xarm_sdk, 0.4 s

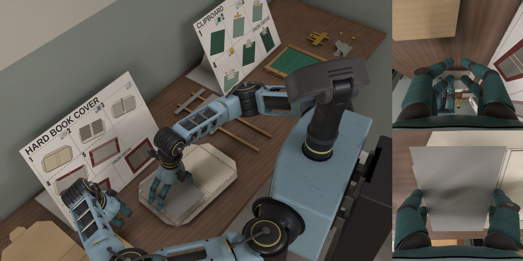R 435 28 41, 1 2 -100, -25 -97 -3, 112, tips 19 -69 130, 19 70 129, -19 70 129, -19 -69 129. L 513 180 66, -12 -45 -88, 97 -25 0, 12, tips 19 14 131, 19 -14 131, -19 -14 131, -19 14 131. Base. Camera -27 714 1205, 32 -59 -74, -88 -48 0
right.set_servo_cartesian([435.0, 28.4, 41.4, -178.6, -0.2, -14.2])
right.set_gripper_position(850)
right.move_thumb(18.6, -68.7, 129.5)
right.move_index(18.6, 69.9, 129.3)
right.move_middle(-18.6, 69.7, 129.4)
right.move_ring(-18.6, -69.0, 129.3)
left.set_servo_cartesian([513.4, 179.6, 66.0, -180.0, 27.9, 75.6])
left.set_gripper_position(88)
left.move_thumb(18.6, 13.7, 131.3)
left.move_index(18.6, -14.1, 131.1)
left.move_middle(-18.6, -14.1, 131.1)
left.move_ring(-18.6, 14.2, 131.1)
base.move(0.0, 0.0, 0.0)

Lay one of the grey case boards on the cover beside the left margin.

right.set_servo_cartesian([435.8, 28.1, 39.5, -178.2, -0.4, -14.1])
right.set_gripper_position(821)
right.move_thumb(18.6, -66.1, 130.6)
right.move_index(18.6, 66.0, 131.0)
right.move_middle(-18.6, 66.3, 130.6)
right.move_ring(-18.6, -66.4, 130.2)
left.set_gripper_position(89)
left.move_thumb(18.6, 13.9, 131.4)
left.move_index(18.6, -14.4, 131.5)
left.move_middle(-18.6, -14.4, 131.5)
left.move_ring(-18.6, 14.4, 131.5)
base.move(0.1, 0.0, 0.0)
